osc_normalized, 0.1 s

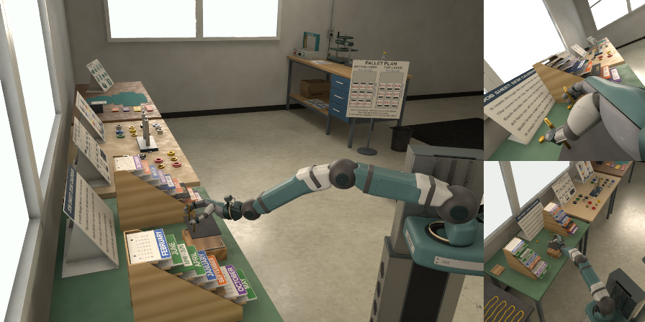R -40 -862 984, 46 -82 -34, -86 -50 4, 73, tips 15 2 124, 21 91 125, 4 90 125. Base. Camera 1219 -479 1750, -91 -14 -38, -16 99 2

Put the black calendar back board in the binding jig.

[0.000, -0.001, -0.009, 0.000, 0.000, 0.000, -0.22, 0.000, 0.000, 0.000, 0.000, 0.000, 0.000, 0.000, 0.000, 0.000, 0.000, 0.000, 0.000]
